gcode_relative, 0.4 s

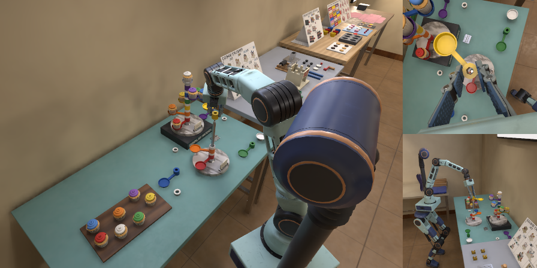R 590 -69 334, 34 -29 -90, -64 -77 0, 28. Base. Camera -187 472 996, 65 -40 -64, -49 -87 4

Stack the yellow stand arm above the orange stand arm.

G91 G1 X0.3 Y-0.3 Z-12.2 A0.4 B-0.3 C0.0 S1.3
